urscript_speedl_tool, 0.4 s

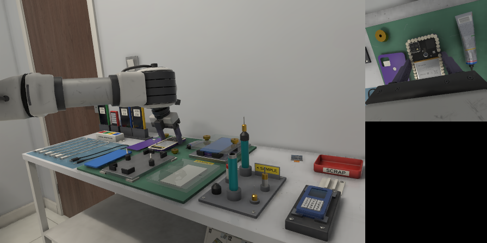R -68 290 1019, 20 94 28, 82 0 -57, 75. Base. Camera 1169, -2 21 98, 100 8 0

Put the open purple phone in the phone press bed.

speedl(in_tool([0.024, 0.001, -0.068, 0.00, 0.00, 0.00]), a=5)
rq_move(105)
set_base([0.000, 0.000, 0.000])
